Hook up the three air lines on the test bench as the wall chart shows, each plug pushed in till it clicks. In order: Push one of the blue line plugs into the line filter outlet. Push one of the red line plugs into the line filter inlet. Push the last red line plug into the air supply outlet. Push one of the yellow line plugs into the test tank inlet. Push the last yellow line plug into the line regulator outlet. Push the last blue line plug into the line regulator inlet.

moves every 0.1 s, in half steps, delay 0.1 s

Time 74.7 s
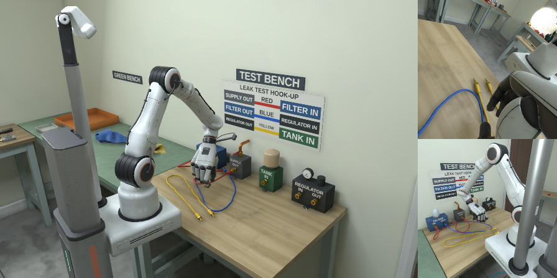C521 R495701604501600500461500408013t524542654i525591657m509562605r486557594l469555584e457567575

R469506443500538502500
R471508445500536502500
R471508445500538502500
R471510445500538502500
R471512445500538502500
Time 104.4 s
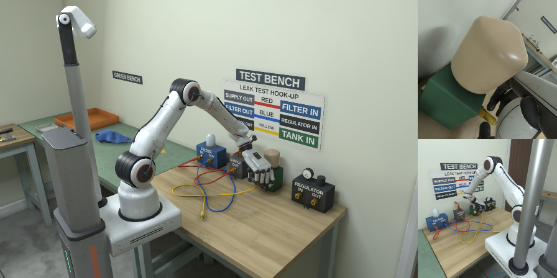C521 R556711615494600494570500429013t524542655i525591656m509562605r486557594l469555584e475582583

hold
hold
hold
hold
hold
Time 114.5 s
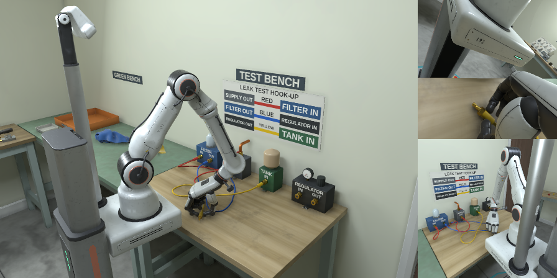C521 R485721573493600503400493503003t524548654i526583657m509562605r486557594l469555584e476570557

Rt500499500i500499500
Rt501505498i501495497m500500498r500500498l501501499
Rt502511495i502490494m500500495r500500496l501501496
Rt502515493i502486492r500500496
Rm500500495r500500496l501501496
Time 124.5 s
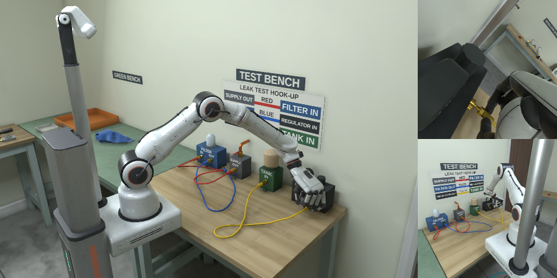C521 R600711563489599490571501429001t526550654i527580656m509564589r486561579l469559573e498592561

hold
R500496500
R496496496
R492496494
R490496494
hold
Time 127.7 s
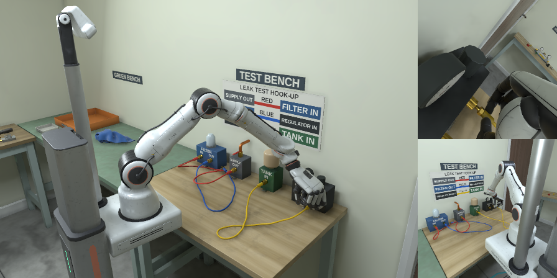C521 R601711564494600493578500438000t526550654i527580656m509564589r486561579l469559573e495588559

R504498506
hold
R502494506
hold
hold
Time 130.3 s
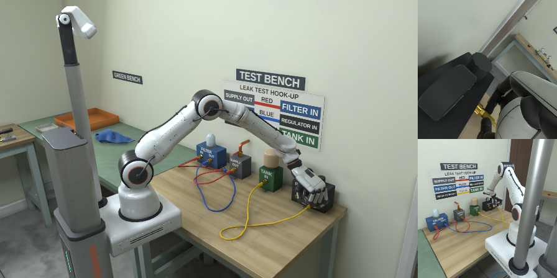C521 R604711567494600493578500438000t525551654i527580656m509564589r486561579l469559573e497589560

R500498502
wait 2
Rt502507497i501493497
Rt501500500i500499500
Rt500499500i500501500
Rt500499500i500501500
Rt500498499i500502499
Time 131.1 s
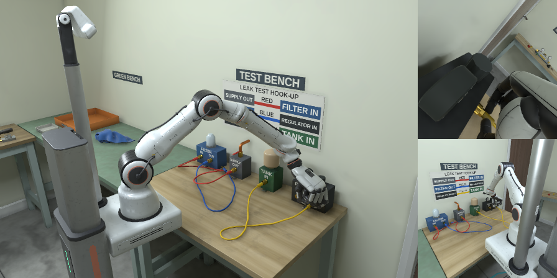C521 R604710567494600493578500438003t525548654i527582657m509564589r486561579l469559573e497590560

Rt500498499i500502499
Rt500491502i499510500m500498506r500500504l500499502
Rt500494501i498508500m500499508r500498505l501497508
Rt500497500m500500508r500497510l500499506
Rm500500508l500499503
Ri499500500m500499507r500501505l500500502
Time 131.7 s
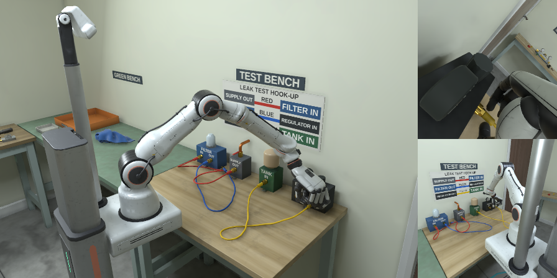C521 R604711567494600493579500438014t525542654i525591656m509563598r486558588l469557579e497590560

Rm500499505r500500503l501500502
Rr500500503l501500502
R498498500m500500502l500500502
Rr500499502l500500502
hold
Rl501499501
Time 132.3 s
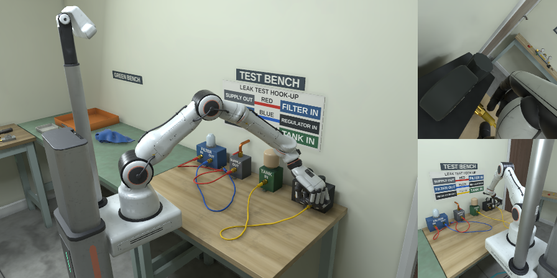C521 R604711567494600493579500438013t525542654i524591656m509562605r486557594l469557583e497590560

R498484500l501499501
R496460500l501499501
R482438510500498500500
R459432525500492500500
R439446543502488498500
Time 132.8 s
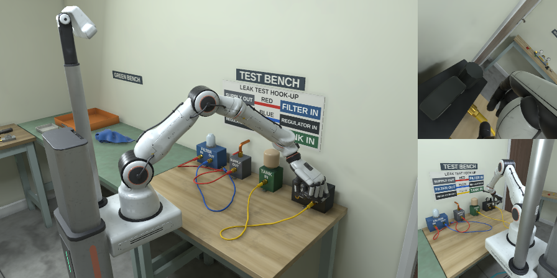C521 R600700569495600493580500440013t525542654i524591656m509562605r486557594l470555584e490582559

R423470552502486498500
R417490558502484500500
R417500560502484500500
R415504560502484502500
R415504560504484502500
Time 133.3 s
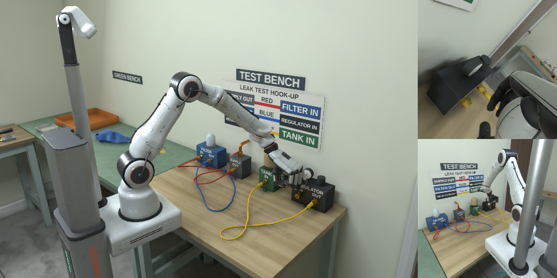C521 R581696583498600494587499451013t525542654i524591656m509562605r486557594l470555584e478572561

R415504560504484502500
R415504560504484500500
R415504560504484500500
R415504560504482502500
R417506560504482502500
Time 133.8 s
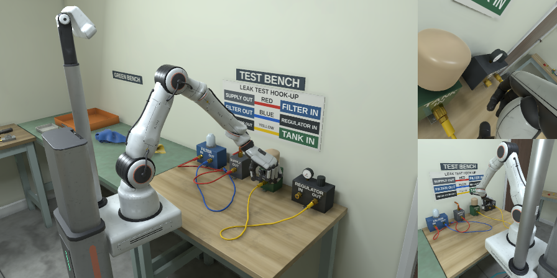C521 R556698601500600496594499467013t525542654i524591656m509562605r486557594l470555584e463564563

R415508560504484502500
R415516558502484502500
R421526556502484502500
R427536550504484502500
R439540541504486502500
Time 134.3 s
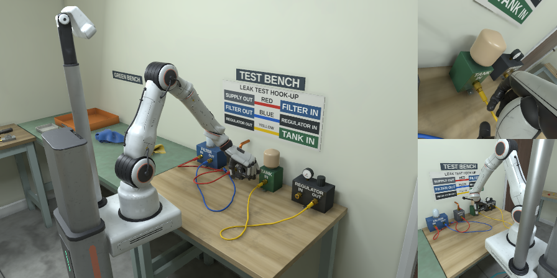C521 R534703617501600498598498481013t525542654i524591656m509562605r486557594l470555584e455563567

R455536531504490502500
R469530521504494502500
R482520512502496502500
R492508504
R498500500
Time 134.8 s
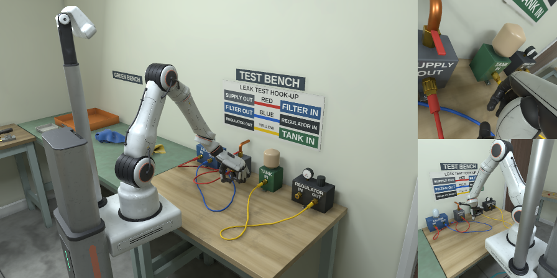C521 R527710623501600499599499487013t525542654i524591656m509562605r486557594l470555584e455565572

hold
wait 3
R500498496
hold
hold
R500498498
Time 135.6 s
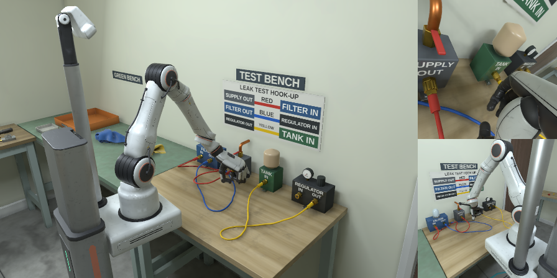C521 R527710622500600500599500487013t525542654i524591656m509562605r486557594l470555584e455565572

hold
R500500500
R500512508
R500524514
R502534516
R502538512
R500534506
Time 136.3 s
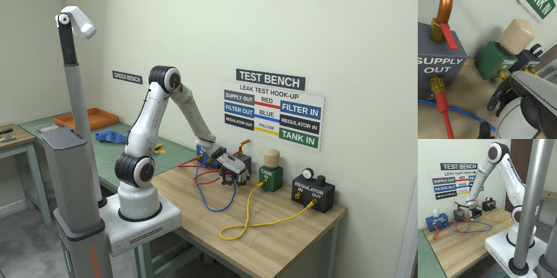C521 R527717626500600499599500487013t525542654i524591656m509562605r486557594l470555584e459569578

R498524502502500500500
R498516498
R500510498
hold
R498504498
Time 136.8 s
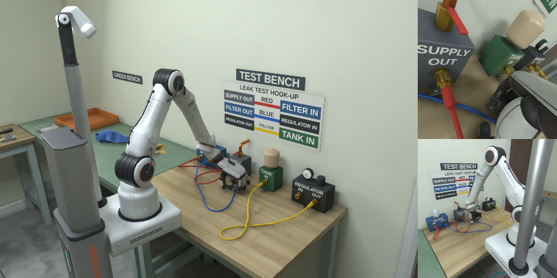C521 R527721626500600500599500487013t525542654i525591655m509562605r486557594l470555584e460571580

hold
Ri500501502
Rt500502501i500499502
Rt499505500i500497501
Rt499505500i500496501
Ri500496501
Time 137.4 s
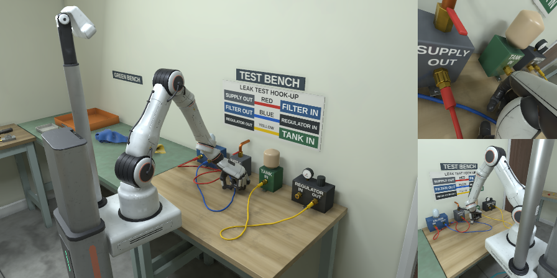C521 R527721627501600500599500487008t524546654i525588656m509562605r486557594l470555584e460571580

Rt500502500i500496501
Rt500502500i500496501
Rt500503500i500496501
Rt500503500i500496501
Rt500503500i500496501
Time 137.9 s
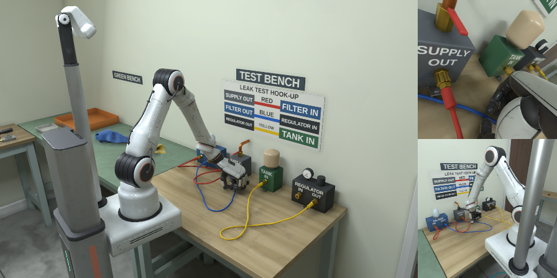C521 R527721627500600501599500487002t524549654i526583656m509562605r486557594l470555584e460571580

Rt500503500i500496501
Rt500503500i500496501
Rt500504500i500496501
Rt500504500i500496501
Rt500504500i500496501
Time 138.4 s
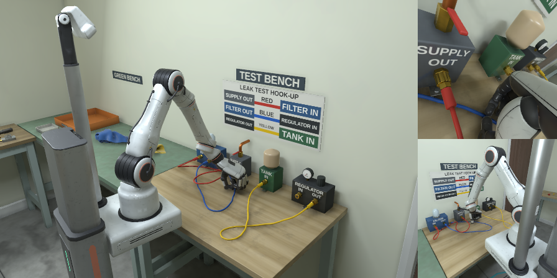C521 R527721627500600501599500487000t524554655i526577656m509562605r486557594l470555584e460571580

Rt500505500
Rt500505499i500495500
Rt501504497i501496498m500500499r500501499
Rt502510494i502490495m500500496r500500496l500501497
Rt502516491i503485491m500499495r500500496l501500496
Rt502518491i503484491m500500495r500500496l501501496
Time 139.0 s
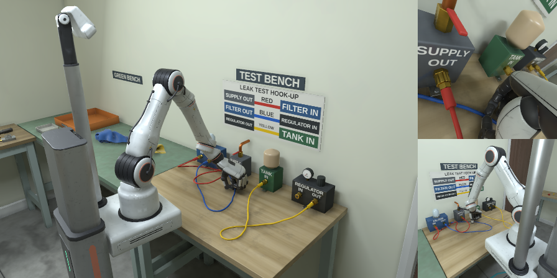C521 R527721627500600501599500487000t524555655i527576656m509562603r486557592l470556582e460571580

Rm500500495r500500496l501501496
Rm500500496r500500496
Rm500500496r500501496l500501497
Rm500500496r500501496l500501497
Rm500500496r499501496l500501497
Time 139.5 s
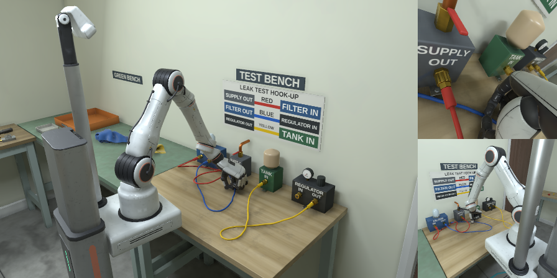C521 R527721627500600500599500487000t525556655i527576656m509561596r486557586l470557577e460571580

R498502496m500501496r499501496l500501497
R496492490m500501497
R495480478m500502498r500502498l500501498
R493472458m500502498
R489472442r500502499
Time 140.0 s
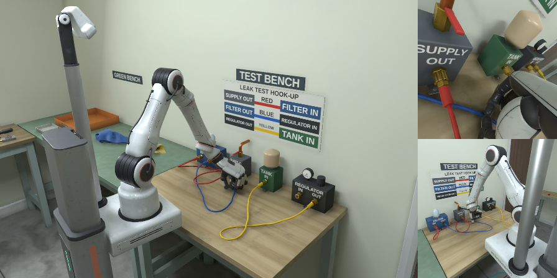C521 R527719624500600500599500487000t525556655i527576657m509563590r486559580l469559573e458568576

R482482432r499502499
R476490435500504502500
R469494443498516502500
R465496451498526500500
R459498459500530500500
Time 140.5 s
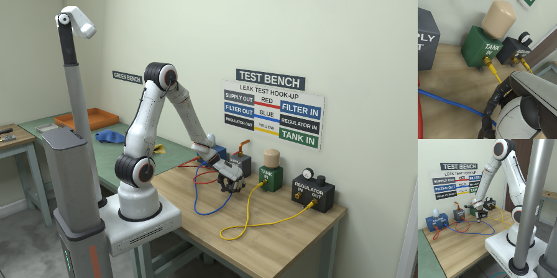C521 R520715607500600500598500479000t525556655i527577657m509564589r485561580l469560572e453563568

R453500463498532502500
R451500465498532502500
R451500467498532502500
R451500467498532502500
R449500469498532502500
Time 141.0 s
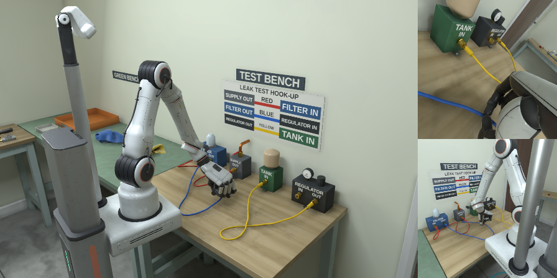C521 R508715598500600500587500451000t525556655i527576657m509564589r485561580l469560572e448561567

R449500469500532502500
R451502469500532502500
R451506467498532504500
R453510469498532504500
R461516471500528502500
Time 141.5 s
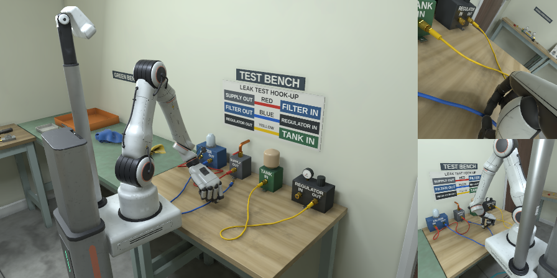C521 R494716589501600500569500427000t525556655i527576657m509564589r485561580l469560572e445561568

R471520477500522502500
R480518484500514504500
R486516488500508504500
R494510492500504502500
hold
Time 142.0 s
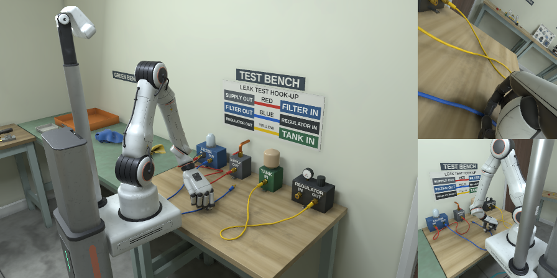C521 R488720584500600500557500418000t525556655i527576657m509564589r485561580l469560572e446562572

hold
hold
hold
hold
hold
